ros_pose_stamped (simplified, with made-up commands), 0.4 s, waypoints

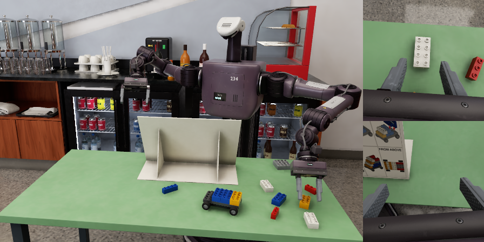R 344 -394 268, 60 28 -75, 46 -89 4, 110. L 550 438 72, 58 18 -79, 31 -95 0, 51. Base. Camera 1603 459 633, -86 -41 -29, -43 90 1
right_pose: {position: {x: 0.3445, y: -0.3937, z: 0.2682}, orientation: {x: -0.907, y: -0.227, z: -0.347, w: 0.065}}
right_gripper: {position: 0.1100}
left_pose: {position: {x: 0.5498, y: 0.4384, z: 0.0723}, orientation: {x: -0.935, y: -0.147, z: -0.318, w: 0.049}}
left_gripper: {position: 0.0506}
base: {forward: 0.0000, left: 0.0000, turn_left: 0.000}

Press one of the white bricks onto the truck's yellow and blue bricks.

right_pose: {position: {x: 0.3447, y: -0.3938, z: 0.2680}, orientation: {x: -0.907, y: -0.227, z: -0.348, w: 0.065}}
left_pose: {position: {x: 0.5543, y: 0.4434, z: 0.0654}, orientation: {x: -0.935, y: -0.151, z: -0.317, w: 0.050}}
